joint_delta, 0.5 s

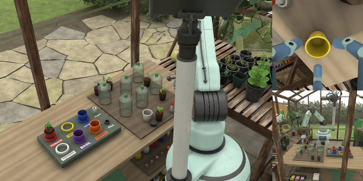R joints 43 42 110 7 25 11, 341 -320 79, 0 0 -100, 50 -87 0, 61, tips 0 -38 147, 33 19 147, -33 20 147. Torso joints 320. Base. Camera -423 753 1076, 58 -55 -60, -68 -73 1

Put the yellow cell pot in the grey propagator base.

R499535492509471492499t500500500i500501500m500500500 B500500500
